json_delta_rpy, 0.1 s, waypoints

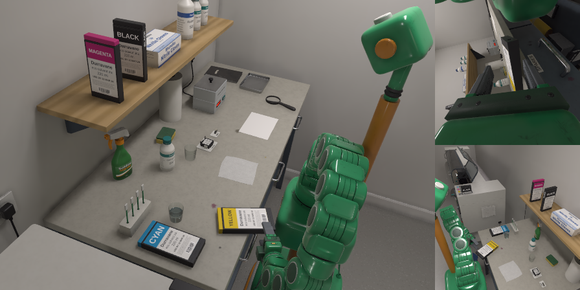R 181 304 40, 41 -89 -21, -9 19 -98, 64. Camera 103 1164 1016, 25 -77 -59, -93 -36 8

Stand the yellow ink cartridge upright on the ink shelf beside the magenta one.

{"arm": {"position": {"x": 0.0, "y": -0.7, "z": -18.4}, "rotation": {"roll": -5.0, "pitch": -2.0, "yaw": 0.1}}}
